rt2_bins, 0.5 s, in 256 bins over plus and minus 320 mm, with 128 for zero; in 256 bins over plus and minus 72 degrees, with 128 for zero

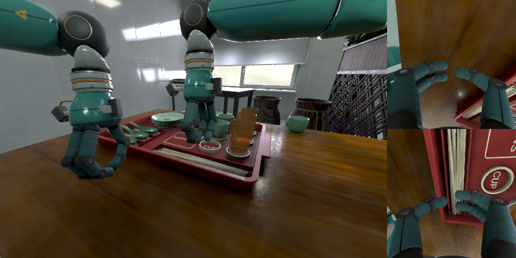R 485 -16 816, -16 -2 -99, 88 -45 -13, 12, tips 0 -16 129, 12 14 130, -12 14 131. L 418 157 784, -22 -9 -97, 97 -15 -20, 13, tips 0 16 129, 12 -14 131, -12 -14 131. Base. Head 0 21. Camera 190 0 957, 94 0 -35, 0 -100 0

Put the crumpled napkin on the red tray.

0 128 128 129 128 128 128 127 128 115 135 128 141 135 128 141 135 128 128 128 128 128 128 230 128 128 128 128 128 128 128 128 128 128 128 128 128 128
